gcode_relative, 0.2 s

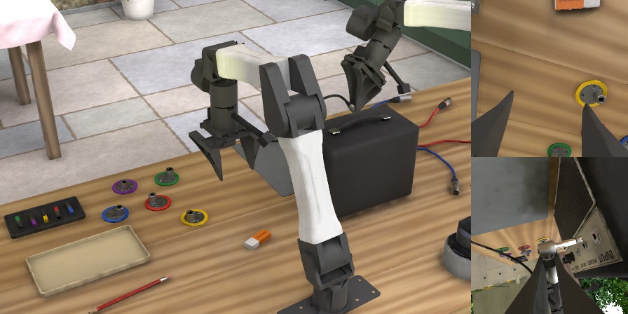R 419 -49 156, -13 75 -65, -99 -8 12, 13. L 397 294 116, 2 0 -100, 0 100 0, 75. Camera -696 940 924, 73 -43 -52, -52 -85 -2

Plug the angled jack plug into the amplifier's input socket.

T1 G91 G1 X-2.7 Y0.9 Z1.0 A0.1 B0.4 C0.0 S2.6
